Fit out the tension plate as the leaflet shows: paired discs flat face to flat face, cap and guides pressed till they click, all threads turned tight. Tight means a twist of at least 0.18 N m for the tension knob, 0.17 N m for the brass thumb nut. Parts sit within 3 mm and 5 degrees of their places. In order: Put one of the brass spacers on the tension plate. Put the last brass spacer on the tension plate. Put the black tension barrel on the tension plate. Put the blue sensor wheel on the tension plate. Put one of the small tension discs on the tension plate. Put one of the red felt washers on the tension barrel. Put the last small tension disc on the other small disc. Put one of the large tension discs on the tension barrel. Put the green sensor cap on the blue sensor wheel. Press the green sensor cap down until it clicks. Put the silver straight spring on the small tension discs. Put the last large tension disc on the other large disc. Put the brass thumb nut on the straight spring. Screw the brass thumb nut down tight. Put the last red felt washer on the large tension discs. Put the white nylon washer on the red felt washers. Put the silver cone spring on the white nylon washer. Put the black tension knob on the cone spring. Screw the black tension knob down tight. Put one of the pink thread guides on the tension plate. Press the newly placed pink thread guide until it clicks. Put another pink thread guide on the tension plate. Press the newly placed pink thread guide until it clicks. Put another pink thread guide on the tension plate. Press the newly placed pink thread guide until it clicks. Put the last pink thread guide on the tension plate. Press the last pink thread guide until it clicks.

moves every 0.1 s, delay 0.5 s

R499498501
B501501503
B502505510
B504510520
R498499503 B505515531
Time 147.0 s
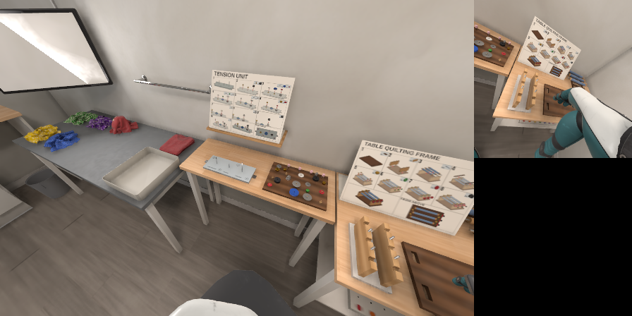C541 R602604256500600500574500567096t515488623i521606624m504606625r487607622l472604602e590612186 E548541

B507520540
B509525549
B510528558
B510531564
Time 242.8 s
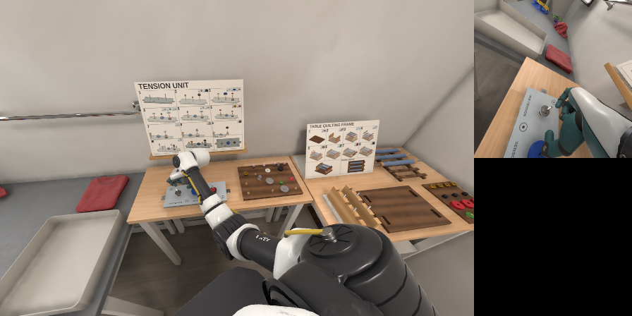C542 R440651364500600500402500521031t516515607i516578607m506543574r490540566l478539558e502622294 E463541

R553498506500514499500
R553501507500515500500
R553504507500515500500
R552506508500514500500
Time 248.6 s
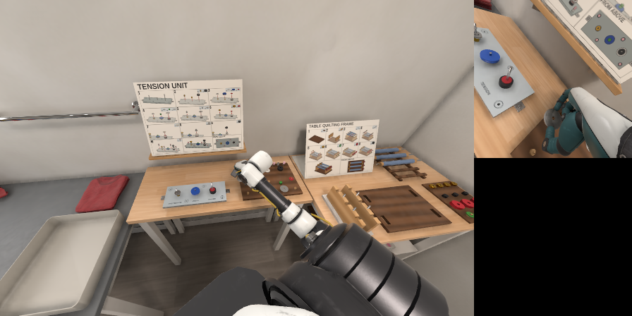C542 R503651375500600500451500587021t516522606i517571608m506544565r490542557l478541552e558625291 E463541

R479504494501498500500
R491504497501499500500
hold
hold
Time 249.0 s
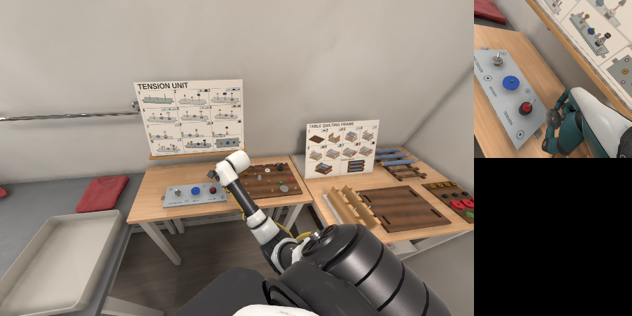C542 R478647370500600499446500584022t516522606i517571608m506544565r490542557l478541552e523631286 E463541

hold
R499500499
R498501499
R498502499
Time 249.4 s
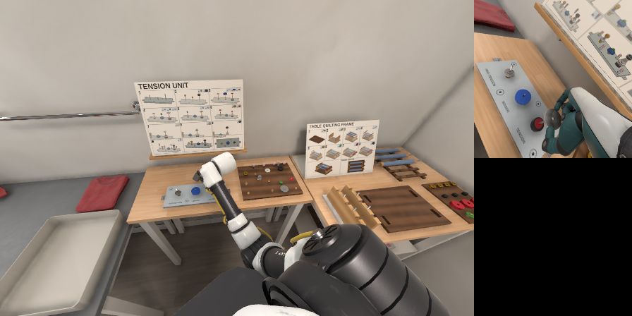C542 R470648368500600500444500583022t516522606i517571608m506544565r490542557l478541552e517631284 E463541

R499502499
R500503499
R500503498
R500502498
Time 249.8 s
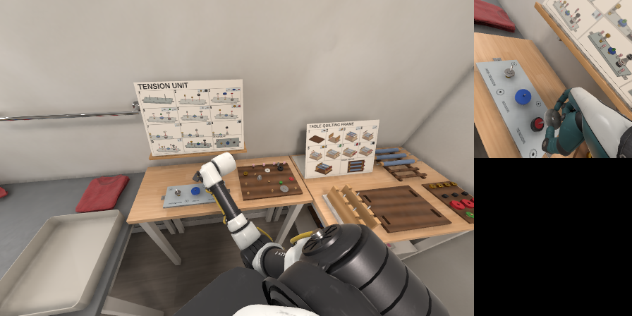C542 R470649368500600500444500583021t516522606i517571608m506544565r490542557l478541552e517631284 E463541

R500500499
hold
hold
R500507499
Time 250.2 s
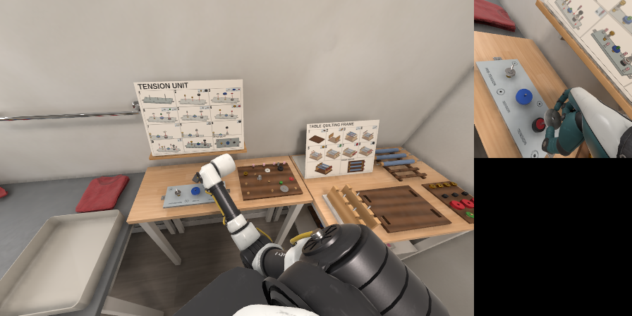C542 R470650368500600500444500583021t516522606i517571608m506544565r490542557l478541552e517631283 E463541

R500516499
R500520499
R500520499
R499516498
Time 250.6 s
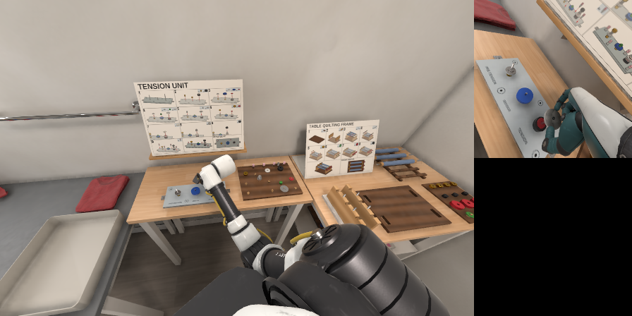C542 R470651368500600500444500583021t516522606i517571608m506544565r490542557l478541552e517631283 E463541

R499511498t500502499i501497499
R499505499t500501500i500499500
Rt500499500i500501500
Rt499496500i499503500
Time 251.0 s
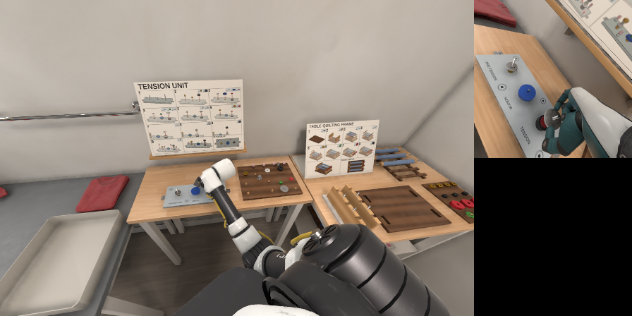C542 R470658369500600500444500583021t517522606i517571608m506544565r490542557l478541552e519632281 E463541

Rt499495501i499506500
Rt499495501i499506500m500501504r500500503l500498502
Rt500497500m500501506r500499504l500499504
Rm500500507
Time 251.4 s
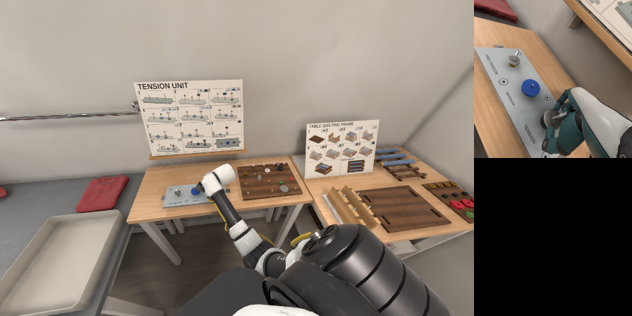C542 R470663368500600500444500583022t517522607i517571608m506544564r490542557l478541552e519633280 E463541

Rm500500506r500500502l501500503
R501497499m500499508r500500502
R508489500m500499507l500500502
R516481501r500500502l500500502
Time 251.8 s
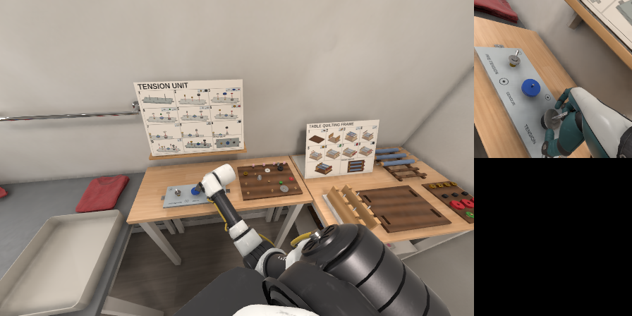C542 R470663368500600500444500583030t515516607i516577608m506545566r490541559l478540554e519633280 E463541

R522480502m500500499r500500502
R523485503m500500497r500500502
R515491502m500500497l501499501
Rm500500498r500499501
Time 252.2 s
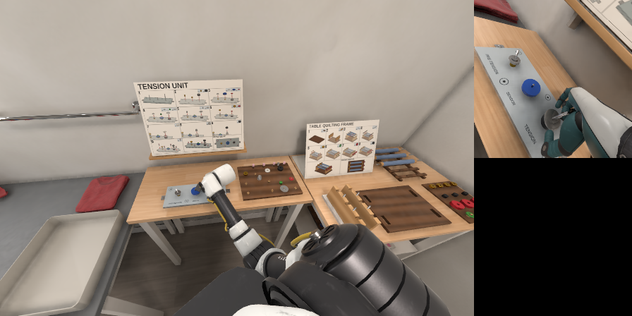C542 R470662368500600500444500583031t516516607i516578608m506544576r490541563l479540557e521633281 E463541

hold
hold
hold
hold
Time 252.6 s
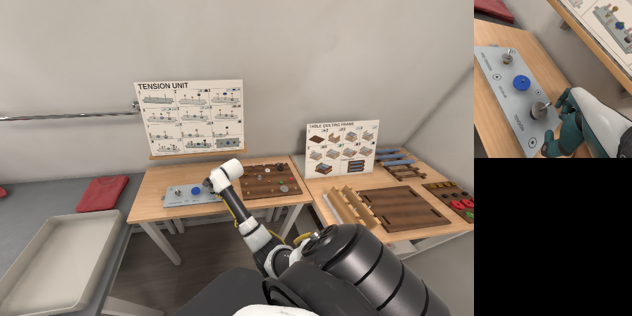C542 R479656370500600500444500583031t516516607i516578608m506544576r490541565l478540559e529632284 E463541

Rt501499504i500503505m500500504
Rt503492512i502512514m499504522
Rt499483516i503521516m498527543
Rt498477511i505522509m499552544
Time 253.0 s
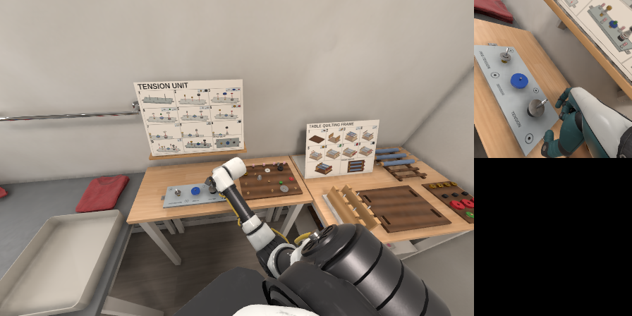C542 R480655370500600500444500583031t516516607i516578608m506544574r490540566l479539560e529632284 E463541

Rt498481504i506510503m501555526
Rt501489500i505503501m502534507
Rt500496500i503502500m501516500
hold
R501498499500499500500t499505502i500494501m500494500
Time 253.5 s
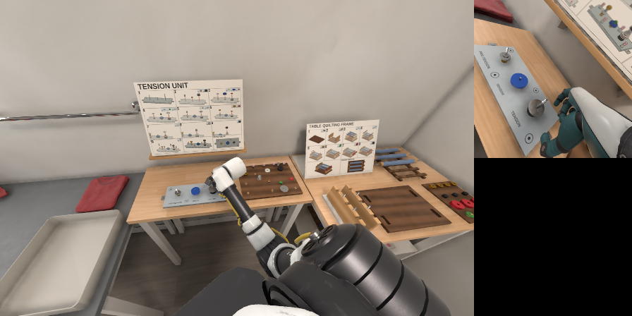C542 R480655370500600500444500583049t518507619i517592622m505549599r490540566l479539560e529632284 E463541

R508498500500494500500t499513501i500489501m500489500
R517498501500489500500i500487501m500489500
R524498502500487500500t500511500i500490500m500489500
R527498503500489500500i500490500m500488500
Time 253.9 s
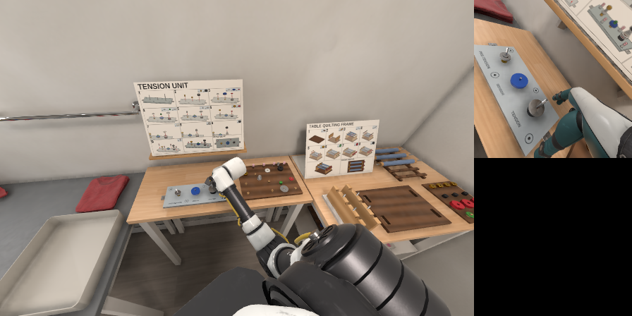C542 R480655370500600500444500583096t516488623i523605625m506604626r490540566l479539560e529632284 E463541

R528499503500491500500t500505499i500490500m500488500
R527498503500492500500t500510500i500490500m500488500
R526497503500492500500t500511500i500489500m500488500
R526498503500491501500t500510500i500488500m500487500
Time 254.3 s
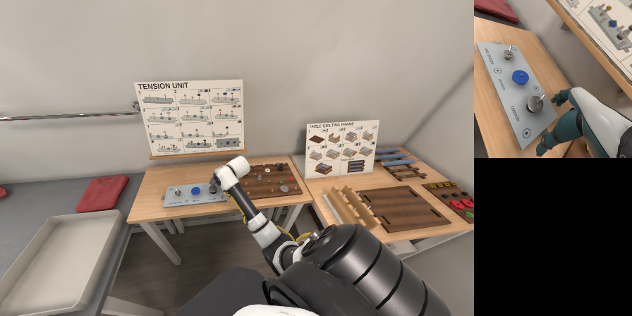C542 R485655371500600500435500576078t515501626i523592626m506594626r490540566l479539560e541630288 E463541

R528498503500491501500t500509500i500488500m500494500
R528498503500492500500t500510500i500493500m500494500
R527498503500491500500t500511500i500496500
R527498503500491500500t500503499i500496499m500495499l500500499
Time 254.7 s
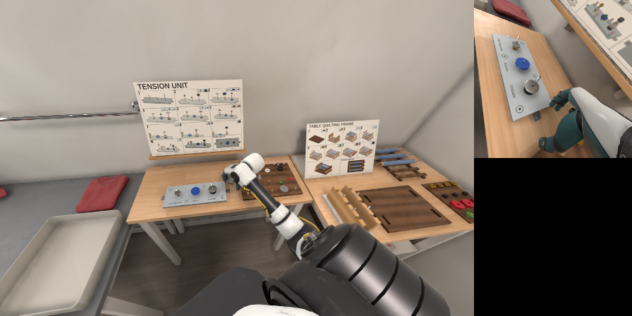C542 R496655372501600500425501567055t515510625i523580626m506578626r490540566l479539560e559624292 E463541

R527498504500491500500t500504500i500499500m500499500l500501500
R527499504500491500500
R527499504500491500500t500503500i500501500
R527499503500491500500
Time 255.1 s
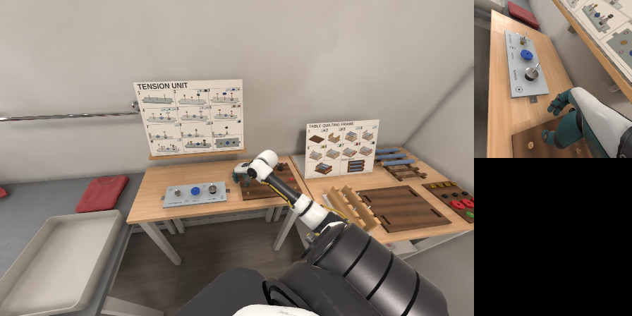C542 R508655374500600500417500556031t515522625i523567626m506568626r490540566l479539560e576612297 E463541

R527499503499491500500l500499500
R528499503499491500500
R527498503500491500500
R527498503500491500500l501500500
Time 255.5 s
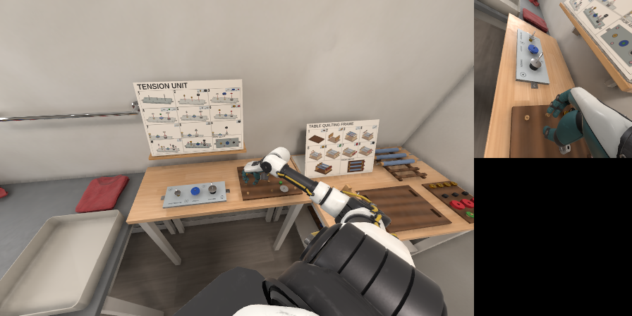C542 R520655376500600500410500544024t515527625i523566626m506566626r490540566l478539560e587597300 E463541

R527498503500492500500
R527497504500492500500
R528497503500492500500
R527497503500491500500
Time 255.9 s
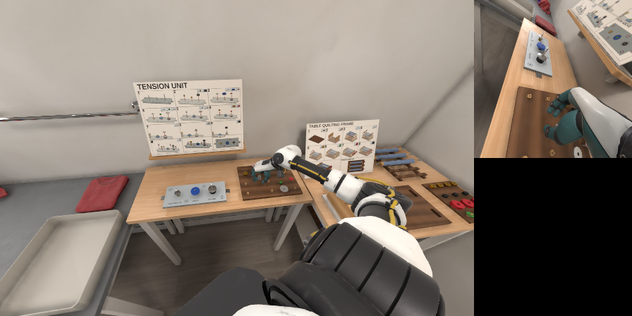C542 R532655377500600500405500532023t515528624i523566625m506566626r490540566l478539560e592586304 E463541

R527498503500491499500
R526500503500490499500
R522504502500489500500
R515508501500489500500
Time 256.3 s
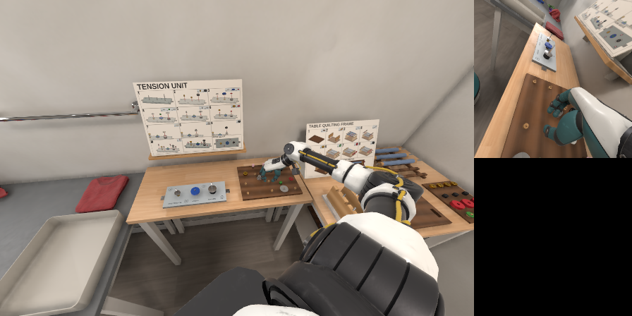C542 R544655380500600500402500520023t515528624i523566625m506566626r490540566l479539560e592581306 E463541

R507506499500493499500
hold
hold
R499497499500500500500
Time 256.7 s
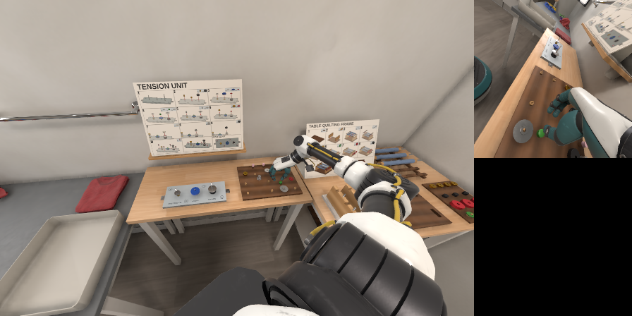C542 R556655381500600500400500506023t515528624i523566625m506566626r490540566l479539560e589584308 E463541

hold
hold
hold
hold
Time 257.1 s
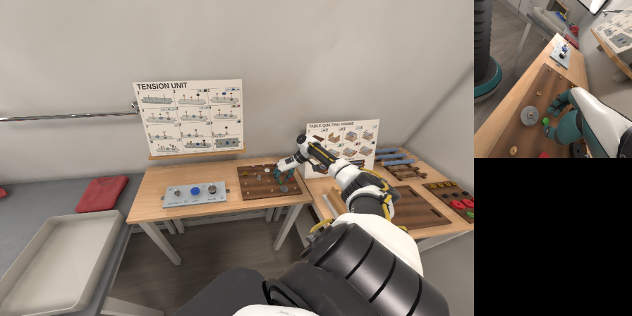C542 R559658381500600500400500497023t515528624i523566625m506566626r490540566l479539560e586588309 E463541

R499498498
hold
R499498498
hold
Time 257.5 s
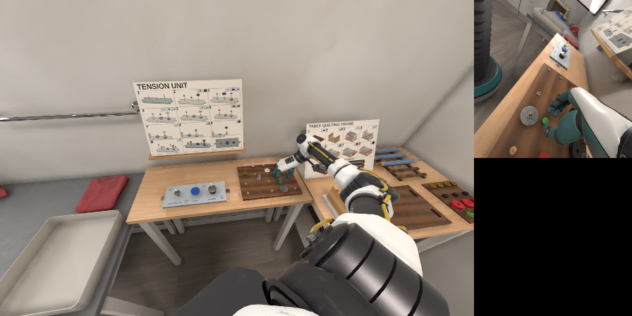C542 R559658382500600500400500497023t515528624i523566625m506566626r490540566l479539560e586588309 E463541

hold
R499501499
R499505499
R499508499
R499509498
R499507498
R499505499t500505500i500495500m500494500
R499502499
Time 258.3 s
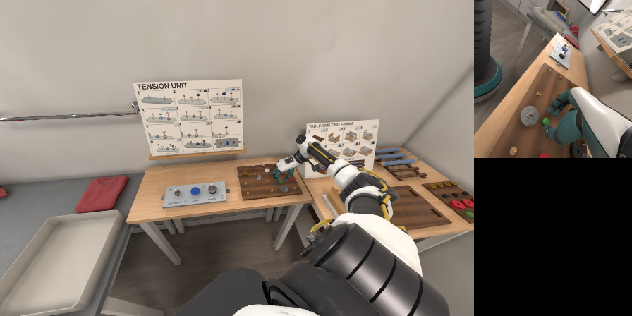C542 R558659382500600500400500497023t515528624i523566625m506566626r490540566l479539560e585589309 E463541

R499501498i500495500m500494499
Rt500504500i500495500m500494499
Rt499504500i500495500m501495500
Rt499499500i500494500m501500500
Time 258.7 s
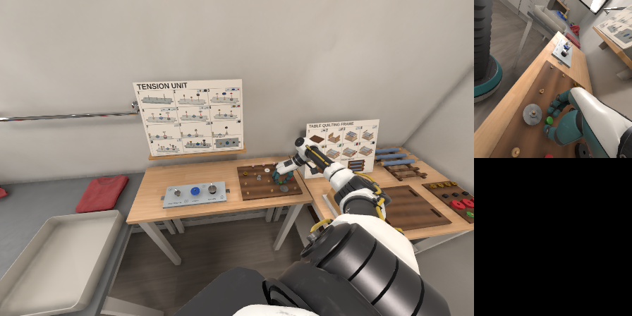C542 R558663382500600500400500497021t515529624i523565625m506565626r490540566l479539560e582592309 E463541

Rt500502499i500498499m500499499
Rt501507498i499498499m499497498l500500499
Rt501513497i499498499m499495498r500500497l500500497
Rt501510498i499497499l501500497
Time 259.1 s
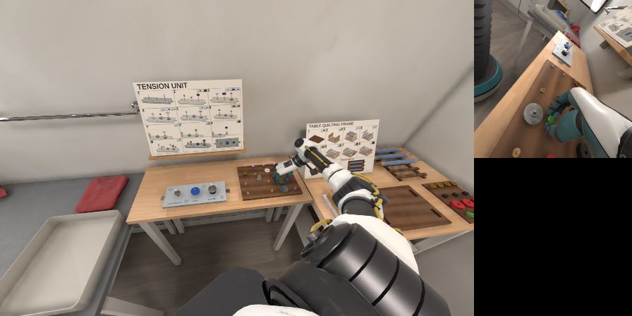C542 R558664382500600500400500497011t516533625i524558626m506558626r490540566l479539560e582593309 E463541

Rr500500497
R499496499t501507498i499495498r500500497l501501497
R499490499
R498484498r500500497l500500498
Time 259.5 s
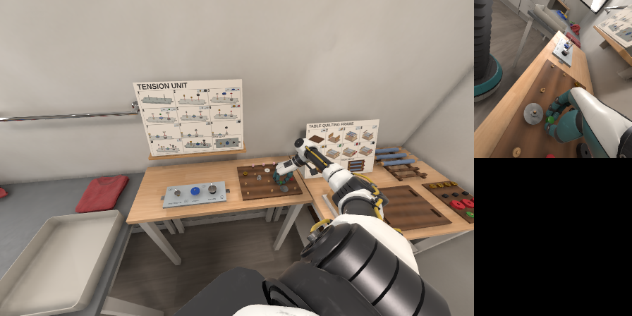C542 R558664382500600500400500497009t515534624i524558626m506558625r490540565l479539559e582593309 E463541

R490482497500502500500i500497499r500501497l500500498
R478483496500504500500
R463484493500505500500
R452485491500505500500t499508498r500501499l500501499
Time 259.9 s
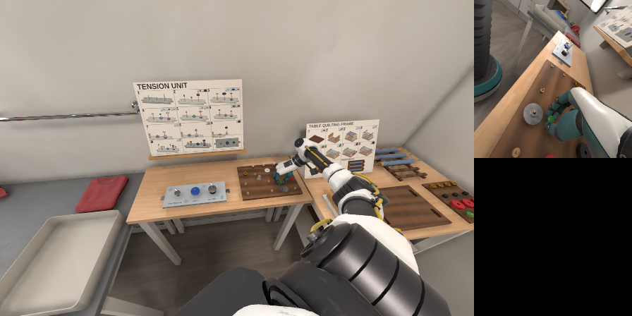C542 R558662382500600500400500497009t516534625i523557625m506557625r490540561l479540555e583592309 E463541

R447486491500505500500
R445488491500505501500
R444490491500504501500t500508497r500501499l500501499
R444492490500504500500
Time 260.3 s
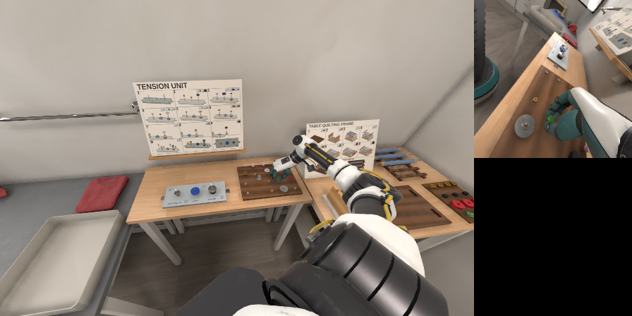C542 R549656380500600500400500502008t516534625i524557625m506557625r490541558l479540553e588587307 E463541

R443491490500504500500
R444490489500504500500t500508497i499496498r499501499
R446487487501505500500l500500499
R447483486501505500500
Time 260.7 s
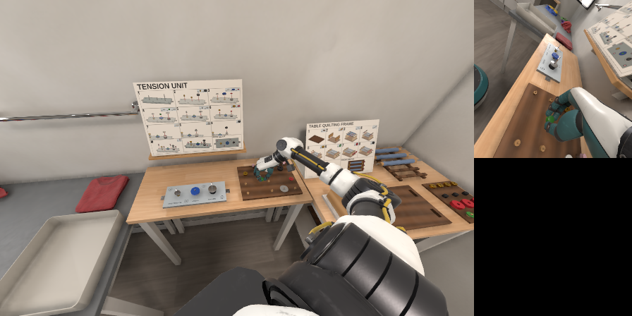C542 R526651377500600500400500509008t516534625i524557625m506557625r490541557l478541552e584594306 E463541

R448480485500506500500t499509498i499496499
R450479486500506500500m500495498
R448485488500506500500t500510497i499495499
R446494491500506500500t500511497
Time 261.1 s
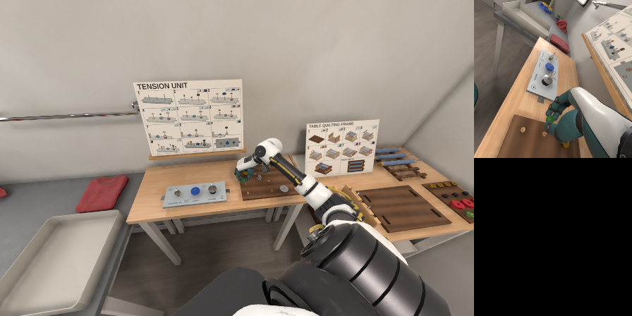C542 R503648372500600500401500515008t516535624i524557625m506557625r490543556l478542551e569611304 E463541

R446504494500505500500
R446512495501504500500
R449520497501504499500
R455524498501504500500
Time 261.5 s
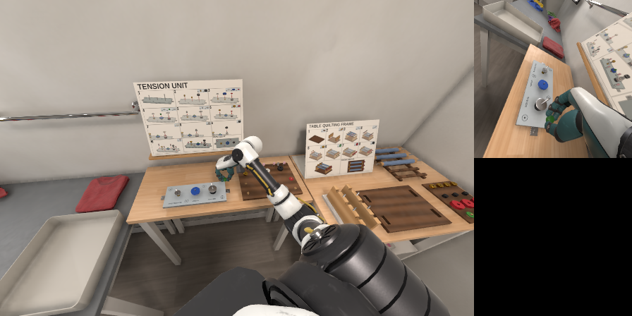C542 R480640367500600500403500524008t516535624i524557625m506557625r489543556l478542551e543622302 E463541

R469523499501504500500
R484520499501504500500
R494512499
hold
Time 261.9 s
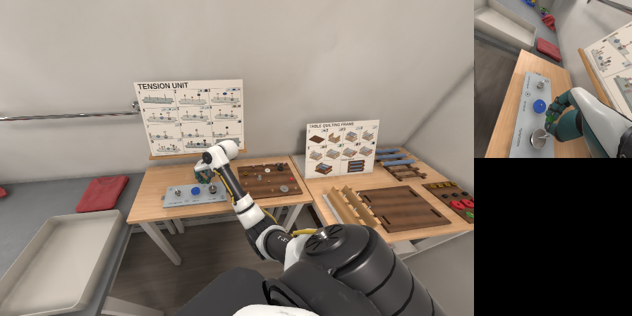C542 R458645365500600499405500531007t516535624i524557625m506558625r489543556l478542551e515625295 E463541

hold
hold
hold
hold
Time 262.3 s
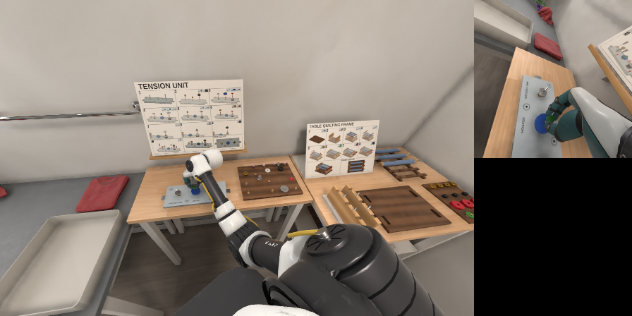C542 R449654365500600499407501535007t516535624i524557625m506558625r489543556l478542551e507625291 E463541

hold
R501499500
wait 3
R501499498
R502500498
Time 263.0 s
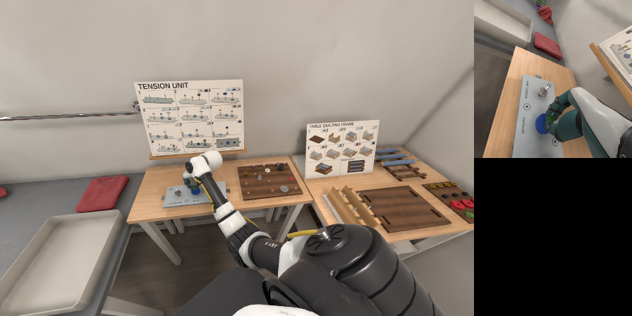C542 R449654365500600500407500535007t516535624i524557625m506558625r489543556l478542551e507625291 E463541

R501502498
R500503499
R500503499
R500502499i498494498
R500501499
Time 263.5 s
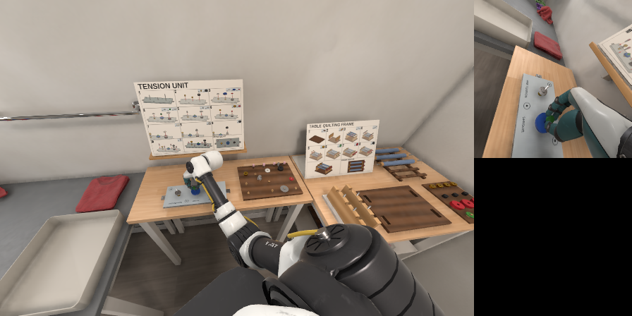C542 R449655365500600500407500535007t516535624i524557625m506558625r489543556l478542551e508625291 E463541

hold
hold
hold
R500500498t500512496i499493498m500493497
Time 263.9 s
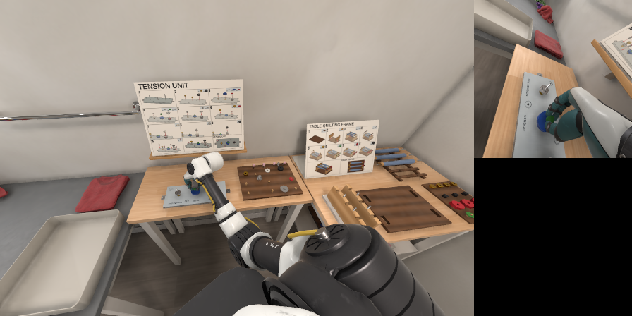C542 R450657365500600500407500535007t516535624i524557625m506558625r489543556l478542551e508626290 E463541

R500501498t500510497i499495498m500495498
Rt500503499i500498499m500498499
R500499499t500499500i500501500m500501500
Rt500497500i500503500m500503500
Rt500495500i500505500m500505500
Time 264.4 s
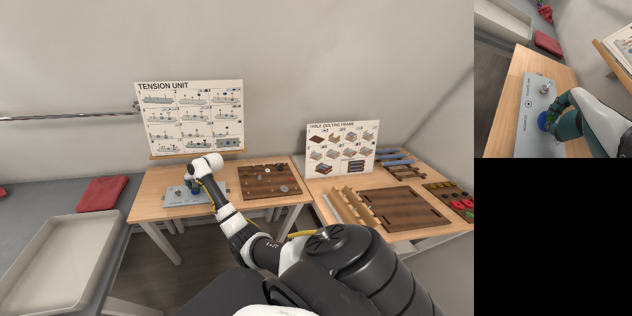C542 R450657365500600500407500536007t516535624i524557626m506557625r489543556l478542551e508626290 E463541

Rt499493500i500508500m500508500r500499502l501499504
Rt499495500m500506500r500498506l500499503
Ri500503500m500503500r500499504l501498506
Rl500499503
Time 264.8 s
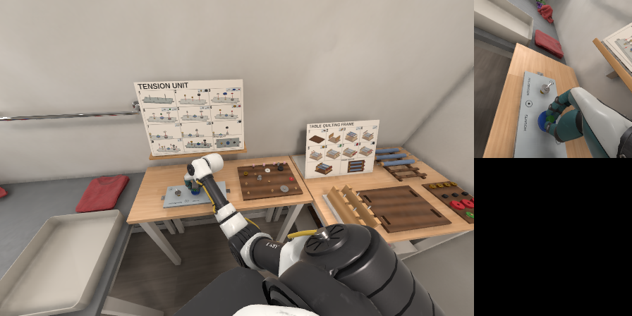C542 R450658365500600500407500535011t516533624i524559626m506559625r489543556l478542551e508626290 E463541

R500495499r500500502l500500503
R500492499l501500502
R499489499t500501500r500500502l501500502
R498487499r500500502
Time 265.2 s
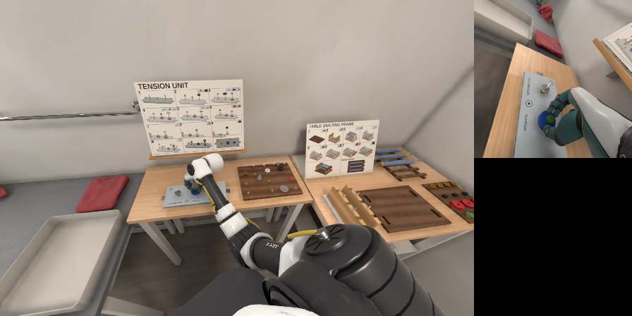C542 R450658365500600500407500535024t515527624i524566626m506567625r490541561l478540555e508626290 E463541

R492490501r500500502l500500501
R487496503r500500502l500500501
R488500503
R492501502r500499501
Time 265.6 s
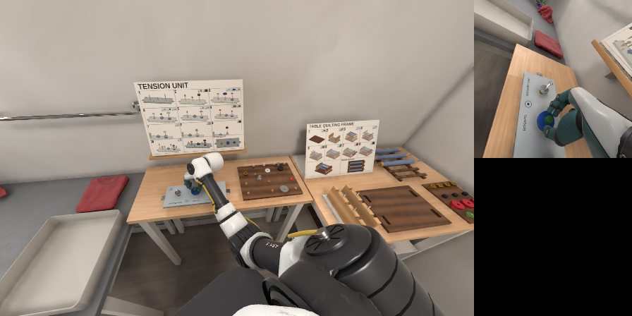C542 R450655365500600500407500535024t515527624i524566626m506566625r490541563l478539558e508626291 E463541

R496504500
R499505499
R500507499
R500509499
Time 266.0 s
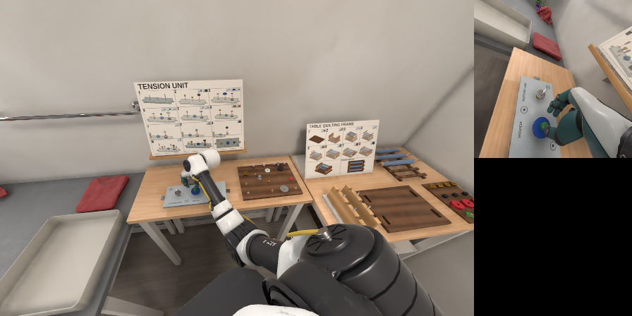C542 R446653367500600500406500535023t515528624i524566626m506566625r490541565l478539559e504623292 E463541

R500509499t499500500
hold
R500504499
R501500498
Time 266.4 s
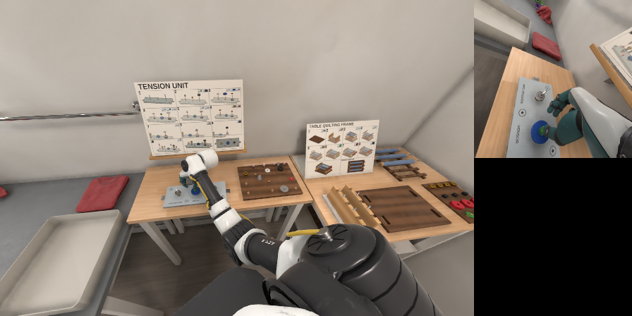C542 R444655368500600500407500536024t516528624i524566626m506566625r490540566l478539559e503623293 E463541

R502496498
R505493497t499499501
R510494495
R514498493t501500500
R510505494t501500500
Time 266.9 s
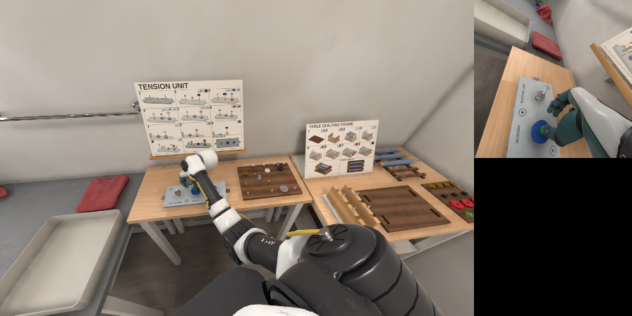C542 R444655368500600500407500536024t515528624i524566626m506566625r490540566l478539559e503623294 E463541

R503509497t501507500i500494500m500495500
R500509499t500506500
R499505499t500506500i500494500m500495500
Rt500506500i500494500m500495500
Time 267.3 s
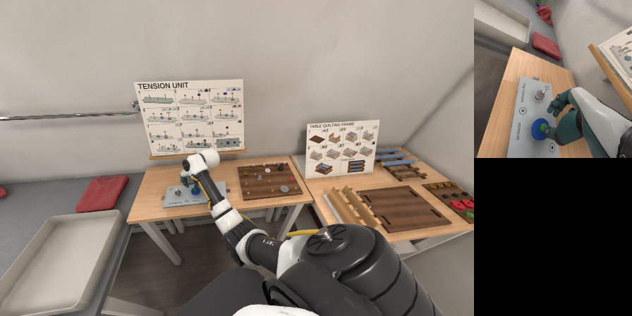C542 R448654366500600500407500535024t514527625i524566626m506566625r490540566l478539559e507625291 E463541

Rt500501500i500494500m500495500
Ri500494500m500495500
Rt500506498i499497499m500498499
Rt501512497i498496498m500497498r500500499l501500499
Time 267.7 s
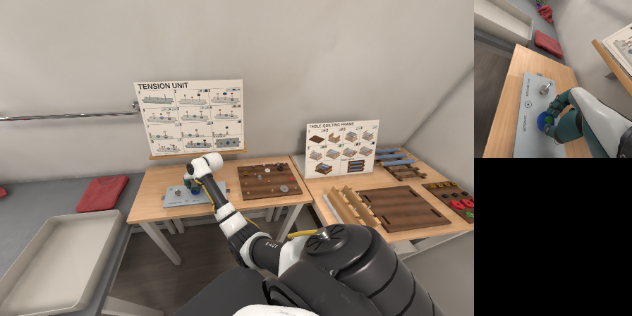C542 R449657365500600500407500536014t515533625i524561626m506562626r490540566l478539559e508626290 E463541

Rt501518495i498494497m500495497r500500497l501500497
Rt502518494i498493497m500494497
R500497499i499492497r500500497
R499496499r500500497l501501498
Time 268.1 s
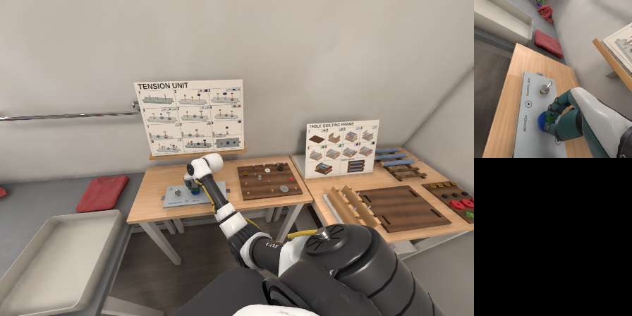C542 R449658365500600500407500536010t515533625i525556626m506558626r490540566l478539559e508626290 E463541

Rt501515495m500493497l501501498
R499495499r500500497l500500498
Rr500501497l500500498
R499496499
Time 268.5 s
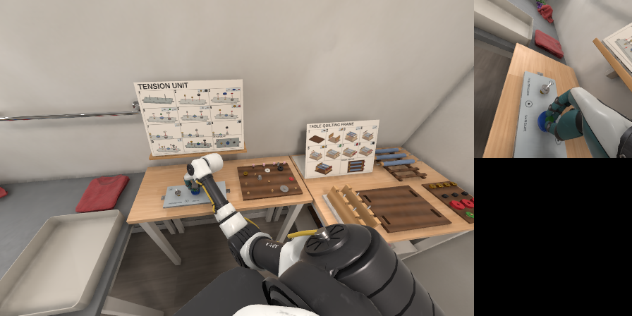C542 R449658365500600500407500535007t515536625i524557626m506558625r490540563l479539556e508626290 E463541

Rr500501498l500501498
Rt501512496i498494498m500495497
R499497499t500504499i499498499m500498499r500499500l501500500
R499499499t500499500i500501500m500501500r500500501l500499501
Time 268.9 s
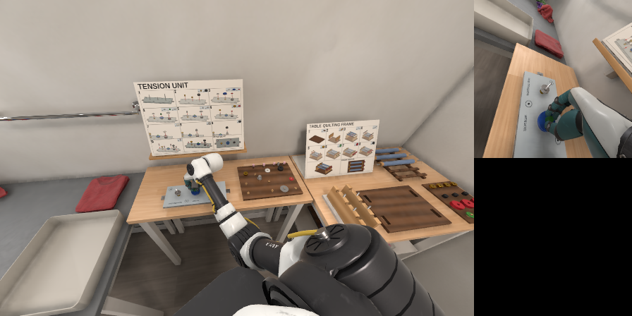C542 R449657365500600500407500536007t516536625i525557626m506558626r490540560l479540554e508626290 E463541

Rt500497500i500503500m500503500r500500501
Rt500496500i500505500m500506500
Rt500493499i500509500m500508500r500500503l501499503
Rt500495499i500506500m500505500r500499504l501499504
Rt500498500i499503500m500502500l500500503
Rr500499503l500500503
